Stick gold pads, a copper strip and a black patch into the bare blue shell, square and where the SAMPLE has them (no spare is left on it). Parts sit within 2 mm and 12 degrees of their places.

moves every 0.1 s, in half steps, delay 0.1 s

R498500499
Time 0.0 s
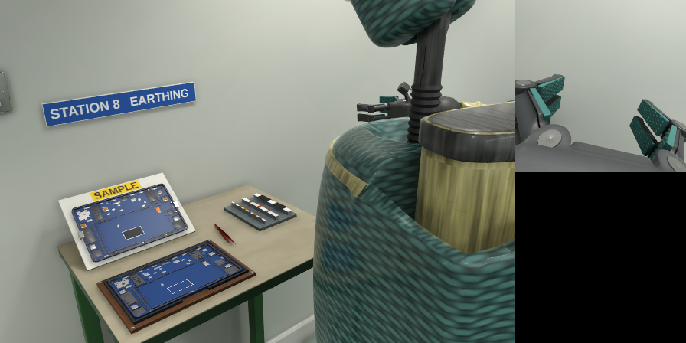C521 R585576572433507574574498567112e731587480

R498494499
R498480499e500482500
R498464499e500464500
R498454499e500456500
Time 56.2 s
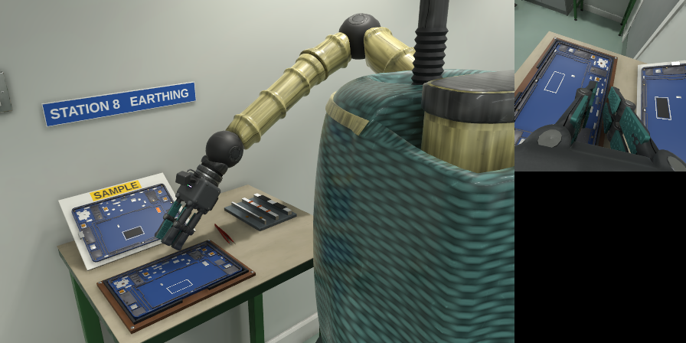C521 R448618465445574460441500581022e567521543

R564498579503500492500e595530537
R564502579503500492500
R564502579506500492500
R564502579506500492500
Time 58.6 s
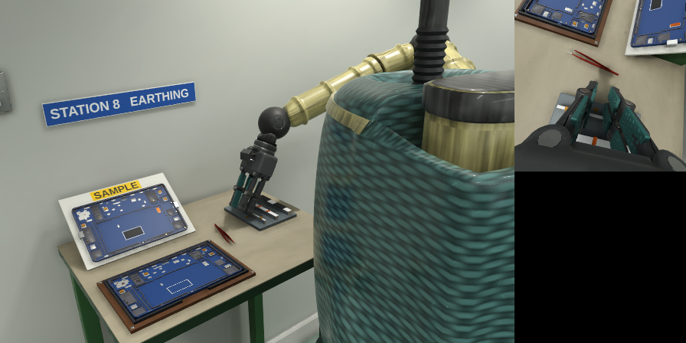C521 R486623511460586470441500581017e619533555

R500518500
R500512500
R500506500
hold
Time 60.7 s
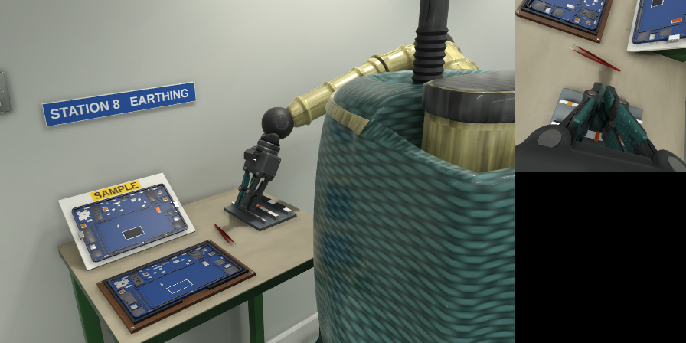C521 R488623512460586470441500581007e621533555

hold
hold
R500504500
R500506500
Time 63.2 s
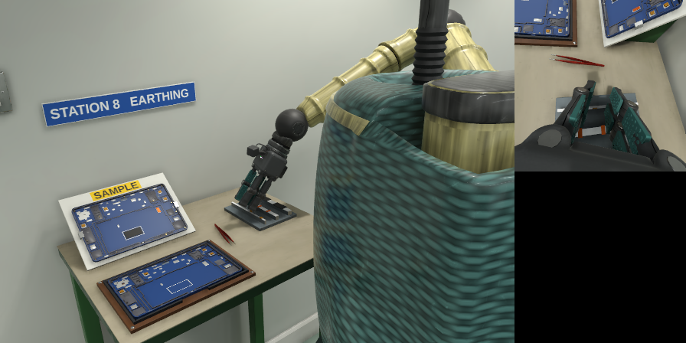C521 R489621515443581487478500598028e624516548

R509496509499536509500e515492496
R509498511499536509500e531542515
R509498514499538509500e537570524
R508498513501538508500
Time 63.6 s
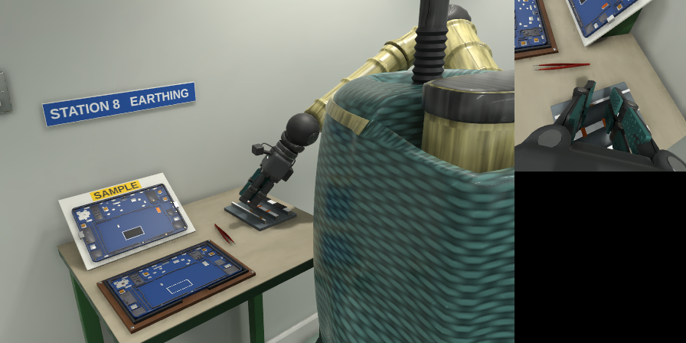C521 R491620517437578501502501600028e627518549

R509498511503538510500
R509498511503538510500
R509498511503538510500
R507500510503538510500
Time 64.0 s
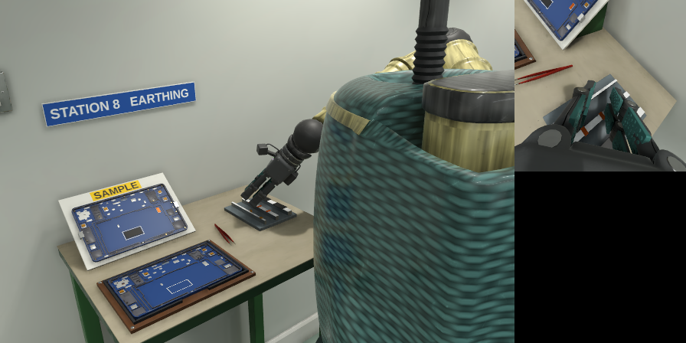C521 R493620520435573521531500595028e632532553

R507502507504536508500
R507502507504536508500
R508504506505538506500
R506504505505538506500
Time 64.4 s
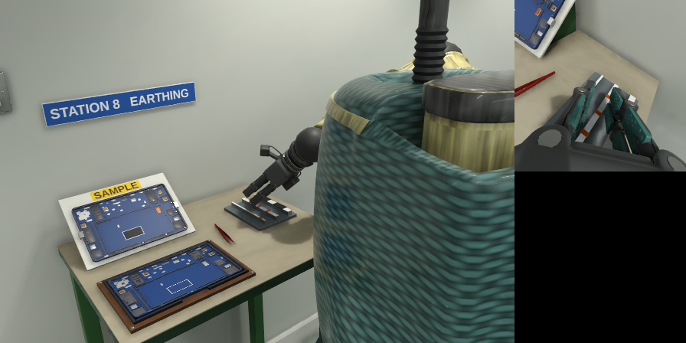C521 R495620522439568541556501583028e629542556

R505506504505536506500
R504504501506532505500
R503504500508526503500
R501504498506522502500
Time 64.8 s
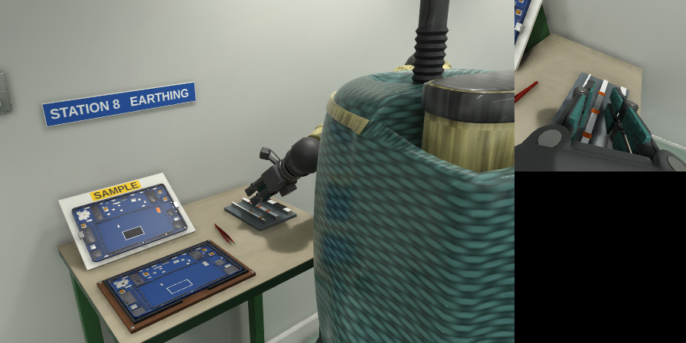C521 R497621523449564558575501566028e618547558

R500504500502514501500
R500502500500506500500
hold
hold
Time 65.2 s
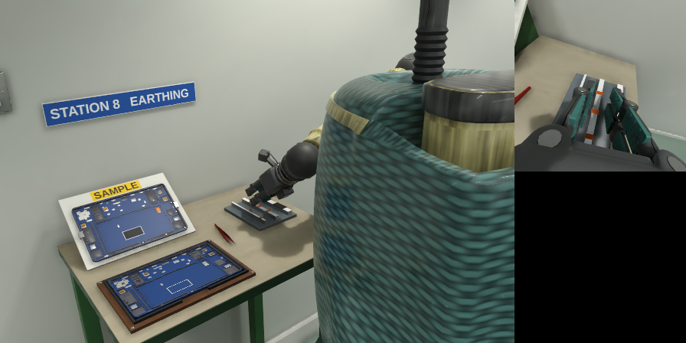C521 R497621523454562563581500559028e612548559

hold
hold
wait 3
R500506500502502501495
R498512499
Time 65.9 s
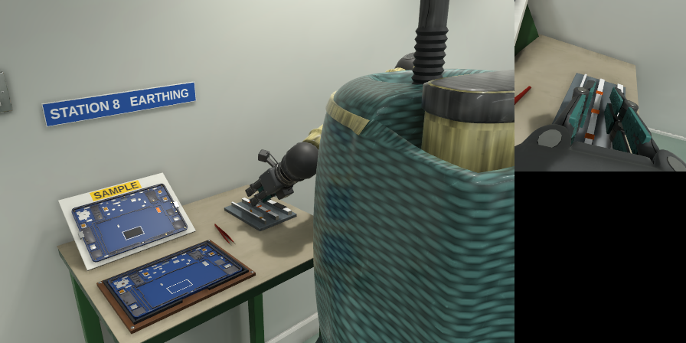C521 R497621523454562563581500559028e612548559

R498510499500500500500
R500506500
hold
hold
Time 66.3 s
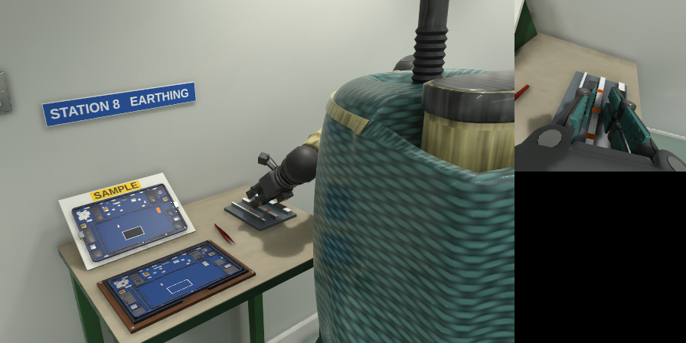C521 R497623523454562564581500559023e611550559

R498500499500500500488
hold
hold
hold
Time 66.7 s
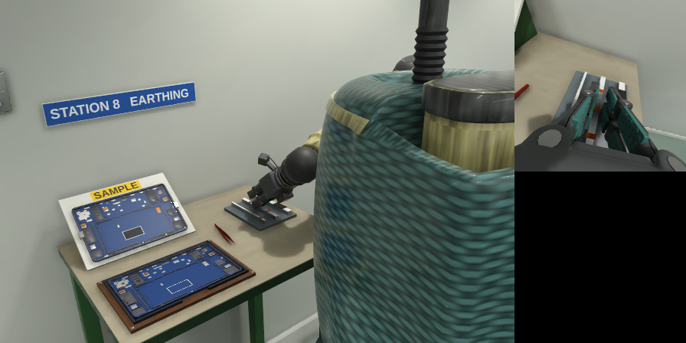C521 R497623523454562564581500558015e610550559

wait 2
R500494500
R500490500
R501492498500498500500
R500496497500494500500
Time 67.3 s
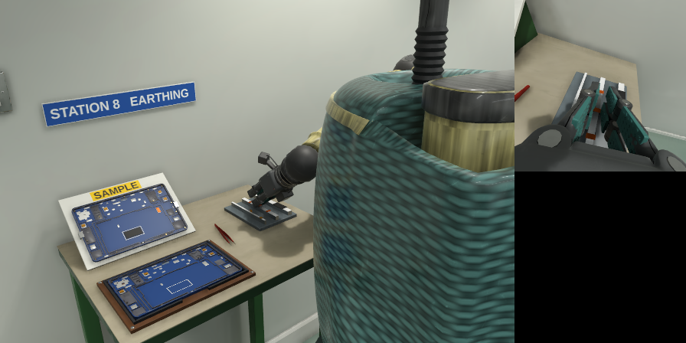C521 R497622523454562564581500559014e611549559

R496494495500488500500
R494492491500484500500
R493490483500476500500
R489488475500470500500
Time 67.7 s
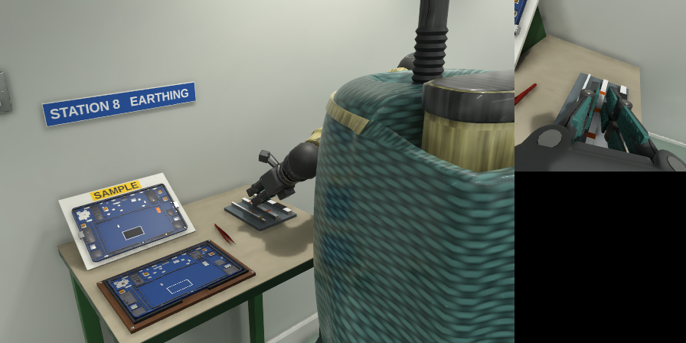C521 R496621521449562560576500565014e614548559

R483488465500466500500
R477490456500462500500
R473492448498462499500
R471492442498462499500
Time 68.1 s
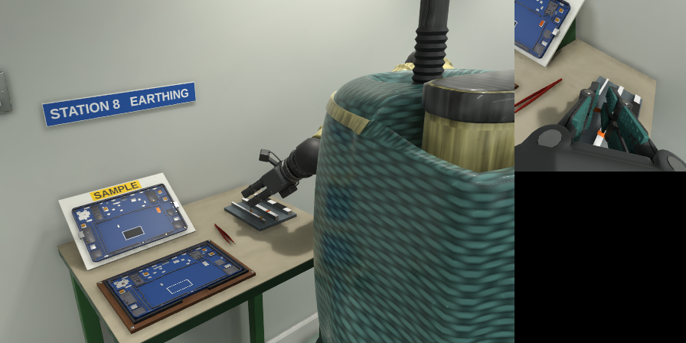C521 R492619514436562546558500582014e619545558

R467494434500462500500
R463496429500462500500
R462498426498462499500
R462500423498462499500
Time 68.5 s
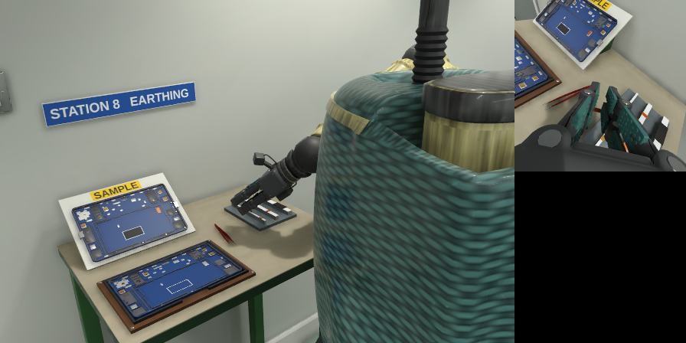C521 R485617500426562526533499594014e615541557

R462502420499462502500
R462504420499462502500
R462504423500462500500
R464506427500462500500
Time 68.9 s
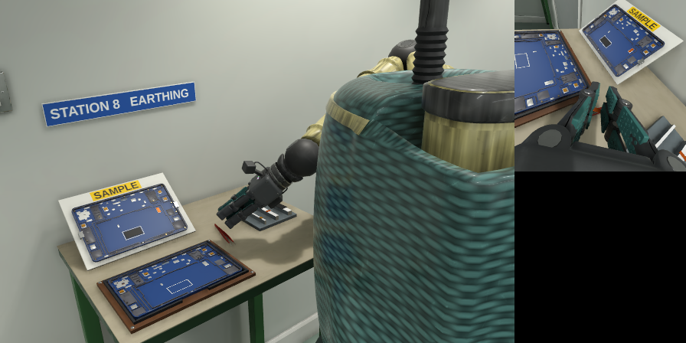C521 R477618483422562504505500600014e604539557

R466508431498462499500
R469508438497462500500
R473508446499462502500
R478510452500462500500
